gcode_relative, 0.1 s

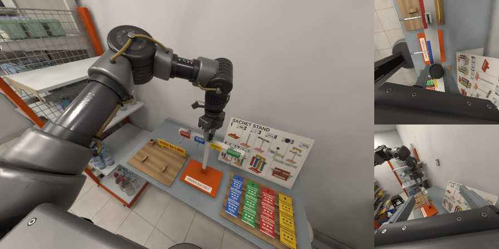R 428 -404 447, 61 79 -7, 79 -61 -3, 110. L 546 49 325, 0 0 -100, 84 -54 0, 33. Base. Head 17 40. Camera 131 25 733, 73 23 -64, 30 -95 0

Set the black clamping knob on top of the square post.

T2 G91 G1 X0.0 Y0.0 Z0.0 A0.0 B0.0 C-11.2 S0.2
